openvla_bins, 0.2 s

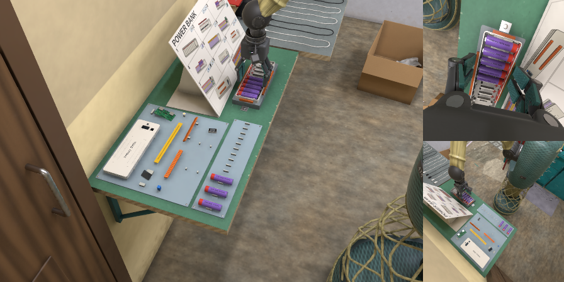R 142 -216 1347, 4 67 74, -93 -25 27, 76. Camera 926, -3 -67 -74

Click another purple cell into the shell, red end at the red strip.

118 154 106 128 128 128 173
